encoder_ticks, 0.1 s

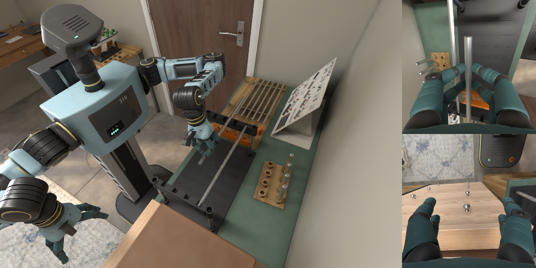R joints 139 96 -113 135 -74 112 133, 302 -341 255, 0 0 -100, 0 100 0, 112, tips 19 -66 131, 19 66 131, -19 66 131, -19 -66 131. L joints 94 33 -77 111 84 -101 80, 453 82 251, 25 1 -97, -97 -6 -25, 5, tips 19 10 130, 19 -12 131, -19 -11 131, -19 10 131. Torso joints 619. Base. Camera 707 -274 835, -41 52 -75, 83 55 -7
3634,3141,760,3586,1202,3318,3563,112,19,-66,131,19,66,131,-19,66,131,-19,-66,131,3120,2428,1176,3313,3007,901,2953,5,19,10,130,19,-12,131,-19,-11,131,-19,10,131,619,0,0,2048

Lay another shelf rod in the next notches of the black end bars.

3634,3143,760,3586,1202,3317,3561,112,19,-66,131,19,66,131,-19,66,131,-19,-66,131,3142,2267,1153,3185,2992,910,2986,0,19,-4,124,19,10,120,-19,11,119,-19,-11,119,619,0,0,2048
